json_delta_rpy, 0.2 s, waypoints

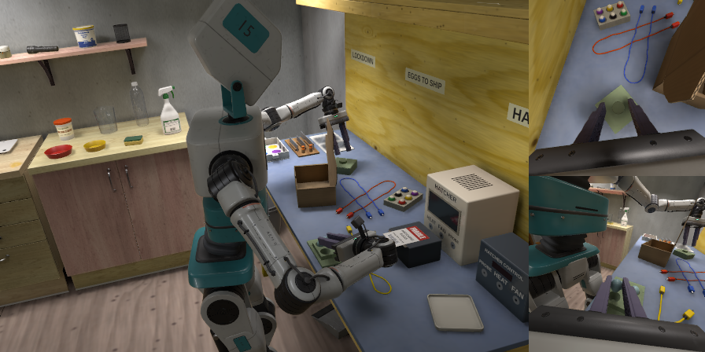R 308 -77 72, -46 82 -33, 87 49 0, 25. L 489 563 93, 21 -37 -91, -87 -49 0, 52. Base. Camera 142 -1241 859, 0 90 -43, 99 -4 -9

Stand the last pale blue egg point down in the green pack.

{"right": {"position": {"x": 0.0, "y": 0.6, "z": -0.1}, "rotation": {"roll": 0.0, "pitch": 0.3, "yaw": -0.1}, "grip": 0.18}, "left": {"position": {"x": 0.1, "y": 0.0, "z": 0.3}, "rotation": {"roll": 0.0, "pitch": 0.0, "yaw": 0.1}}, "base": {"forward": -0.2, "left": -0.1, "turn_left": 0.0}}
